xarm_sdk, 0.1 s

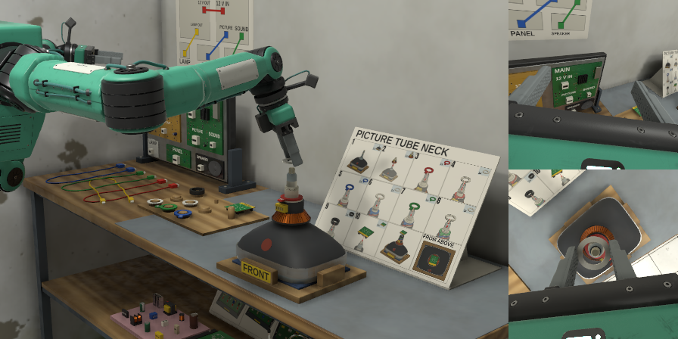R 509 -578 262, 31 -15 -94, -43 -90 0, 43. L 556 259 398, 85 -52 -10, -52 -85 -2, 110. Base. Camera -538 -1754 637, 61 76 -25, 78 -62 0
right.set_servo_cartesian([508.6, -578.2, 262.4, 179.9, -20.3, -25.5])
right.set_gripper_position(330)
left.set_servo_cartesian([556.4, 258.9, 397.6, -169.1, -84.0, -42.1])
left.set_gripper_position(850)
base.move(0.0, 0.0, 0.0)

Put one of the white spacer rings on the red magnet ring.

right.set_servo_cartesian([507.6, -578.4, 261.0, 180.2, -20.3, -25.6])
right.set_gripper_position(253)
left.set_servo_cartesian([556.2, 258.8, 397.7, -169.2, -84.1, -42.1])
